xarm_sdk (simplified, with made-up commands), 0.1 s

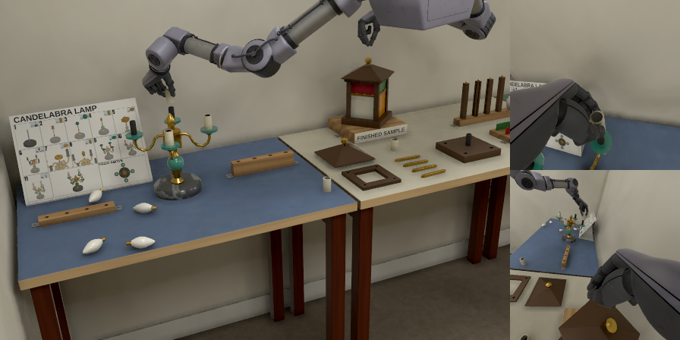R 395 -256 376, -21 25 -94, 66 75 5, 0, tips 15 41 124, 21 52 125, 5 49 125, -12 41 60, -27 39 55. L 641 483 306, 9 -47 -88, -98 -18 0, 18, tips 15 -30 124, 22 -64 125, 5 -63 125, -12 -43 56, -28 -40 51. Base. Camera -996 1482 831, 71 -58 -40, -65 -75 -5
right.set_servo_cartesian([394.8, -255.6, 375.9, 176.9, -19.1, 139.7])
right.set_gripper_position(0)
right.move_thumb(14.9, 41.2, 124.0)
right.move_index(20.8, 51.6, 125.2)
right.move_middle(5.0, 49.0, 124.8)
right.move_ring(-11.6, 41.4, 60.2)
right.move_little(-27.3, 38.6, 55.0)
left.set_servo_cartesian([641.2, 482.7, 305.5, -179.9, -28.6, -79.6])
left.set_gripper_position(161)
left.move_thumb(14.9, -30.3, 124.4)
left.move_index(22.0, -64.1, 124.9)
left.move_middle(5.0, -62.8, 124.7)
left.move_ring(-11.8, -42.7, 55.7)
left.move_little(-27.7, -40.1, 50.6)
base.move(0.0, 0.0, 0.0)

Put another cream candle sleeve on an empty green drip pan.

right.set_servo_cartesian([394.7, -255.8, 375.9, 177.0, -19.0, 139.7])
right.move_thumb(15.8, 45.1, 122.9)
right.move_index(20.8, 49.3, 124.5)
right.move_middle(5.0, 48.7, 123.9)
right.move_ring(-11.5, 41.4, 60.3)
right.move_little(-27.3, 38.6, 55.1)
left.set_servo_cartesian([641.2, 480.5, 291.2, -179.0, -26.3, -80.5])
left.set_gripper_position(30)
left.move_thumb(17.7, -54.6, 116.0)
left.move_index(21.0, -50.3, 120.2)
left.move_middle(5.0, -51.9, 119.8)
left.move_ring(-11.6, -42.4, 55.9)
left.move_little(-27.4, -39.8, 51.1)
base.move(-0.1, 0.2, 0.0)
